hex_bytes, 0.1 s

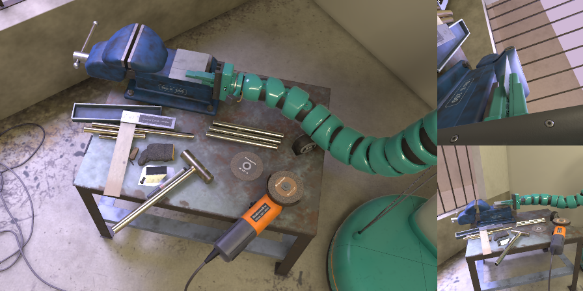R -27 1041 829, -98 0 19, 2 -99 11, 1. Camera 1204, 5 87 50, 100 -5 0

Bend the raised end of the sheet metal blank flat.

7F17B07FC807803792F34
